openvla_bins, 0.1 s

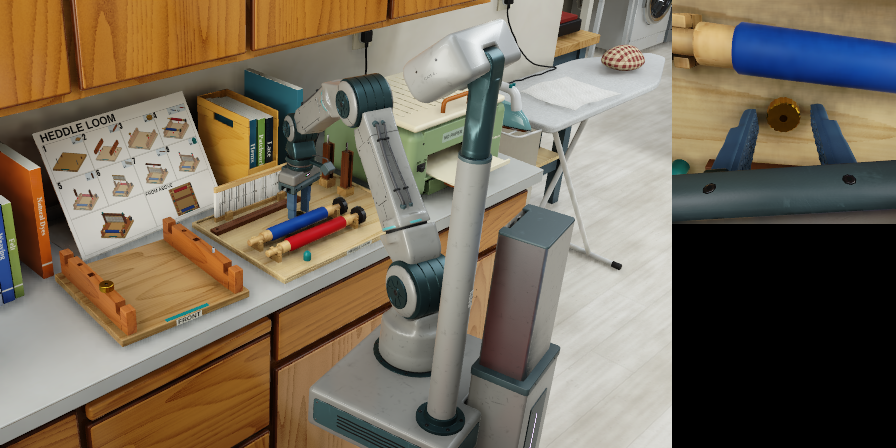R -93 -33 2142, -5 88 48, -55 38 -75, 44. Base. Camera 1017, 5 -88 -47

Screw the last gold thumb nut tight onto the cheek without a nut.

128 128 128 128 128 128 102 128 128 128
